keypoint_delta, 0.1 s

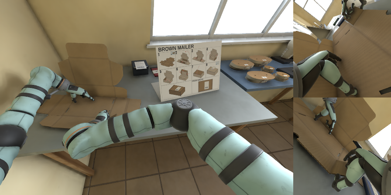R -184 432 259, 0 97 25, 0 -25 97, 29, tips 13 11 91, 13 69 91, 5 36 63. L -356 444 419, 0 100 9, -99 1 -17, 61, tips 13 12 102, 13 -87 104, 5 -37 62. Base. Head -3 30. Camera 455, 1 70 71, 100 -1 0

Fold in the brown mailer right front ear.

R499499503501499508501500498t500501499i500500500m500500500 L498519500516500500488500494t504493501i505513503m500501501 B500500500 E499500
